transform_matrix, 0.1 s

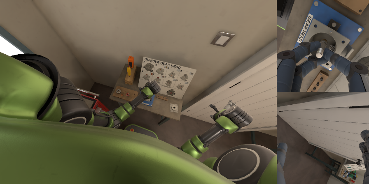R 435 -433 242, 66 -39 -64, 55 -33 77, 126, tips 0 -75 146, 12 74 147, -12 74 147. L 440 66 69, -16 2 -99, 89 43 -13, 0, tips 0 7 143, 12 -12 147, -12 4 141. Base. Head 20 66. Camera 87 19 918, 38 14 -91, 34 -94 0
right matrix: 0.511 0.553 0.658 0.435 0.859 -0.328 -0.393 -0.433 -0.002 0.766 -0.643 0.242; gripper: 0.126; thumb: 0.000 -0.075 0.146; index: 0.012 0.074 0.147; middle: -0.012 0.074 0.147
left matrix: -0.419 0.895 -0.156 0.440 0.904 0.427 0.023 0.066 0.087 -0.132 -0.987 0.069; gripper: 0.000; thumb: 0.000 0.007 0.143; index: 0.012 -0.012 0.147; middle: -0.012 0.004 0.141
base: 0.000 0.000 0.000
head: 0.350 1.151

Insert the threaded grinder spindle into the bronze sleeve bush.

right matrix: 0.511 0.553 0.658 0.436 0.859 -0.327 -0.393 -0.433 -0.002 0.766 -0.642 0.242
left matrix: -0.418 0.894 -0.158 0.439 0.904 0.427 0.023 0.066 0.088 -0.134 -0.987 0.061; thumb: 0.000 -0.017 0.129; index: 0.012 0.024 0.123; middle: -0.012 0.017 0.132
